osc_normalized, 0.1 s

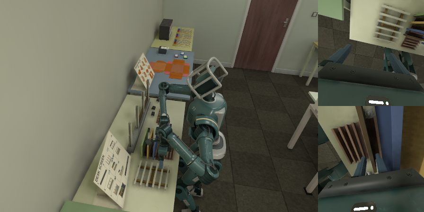R 315 17 93, 0 0 -100, 100 0 0, 28. L 269 420 352, 0 0 -100, 0 -100 0, 110. Base. Camera 203 1287 1342, 10 -81 -58, -99 -16 5

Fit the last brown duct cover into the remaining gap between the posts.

[0.002, 0.000, -0.037, 0.000, 0.000, 0.000, 0.49, 0.000, 0.000, 0.000, 0.000, 0.000, 0.000, -1.00, 0.000, 0.000, 0.000]
